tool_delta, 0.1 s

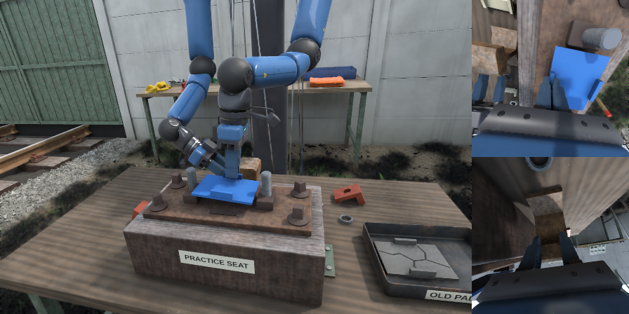R -49 373 737, 76 62 -20, 25 0 97, 37. L -28 288 573, -10 100 -3, -25 -5 -97, 7. Base. Camera 486, -3 40 92, 100 7 0

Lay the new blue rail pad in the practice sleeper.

R500500500 L503500506499500499493 B500500500
